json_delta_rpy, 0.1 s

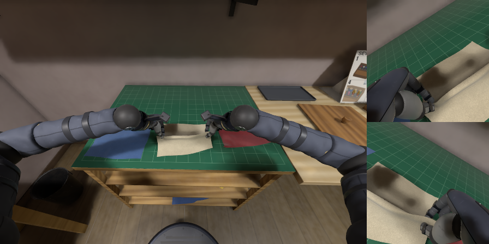R 493 -104 863, -5 23 -97, 100 7 -3, 0, tips 16 41 123, 17 56 124, 7 45 62, -10 43 56, -22 42 51. L 496 93 862, -4 -20 -98, -99 12 2, 0, tips 12 -38 125, 17 -50 125, 6 -45 63, -10 -43 56, -22 -41 51. Base. Head 0 45. Camera 132 0 1304, 71 0 -71, 0 -100 0

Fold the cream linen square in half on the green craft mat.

{"right": {"position": {"x": -0.1, "y": 0.5, "z": 4.3}}, "left": {"position": {"x": -1.4, "y": -0.1, "z": 4.9}}}
